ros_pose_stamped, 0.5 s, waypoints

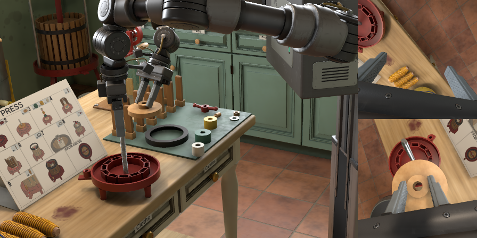R 518 -198 245, 43 37 -82, 64 -77 0, 39. L 595 152 331, 0 0 -100, 0 100 0, 110. Base. Camera 573 1552 916, -8 -92 -39, -99 12 -6
right_pose: {position: {x: 0.5180, y: -0.1976, z: 0.2455}, orientation: {x: -0.897, y: -0.326, z: -0.280, w: 0.103}}
right_gripper: {position: 0.0386}
left_pose: {position: {x: 0.5945, y: 0.1518, z: 0.3307}, orientation: {x: 0.000, y: -1.000, z: 0.000, w: 0.000}}
left_gripper: {position: 0.1100}
base: {forward: 0.0000, left: 0.0000, turn_left: 0.000}

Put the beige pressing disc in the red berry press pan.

right_pose: {position: {x: 0.5379, y: -0.1585, z: 0.2626}, orientation: {x: -0.896, y: -0.326, z: -0.284, w: 0.104}}
right_gripper: {position: 0.0289}
left_pose: {position: {x: 0.5942, y: 0.1514, z: 0.3308}, orientation: {x: 0.000, y: -1.000, z: 0.000, w: 0.000}}
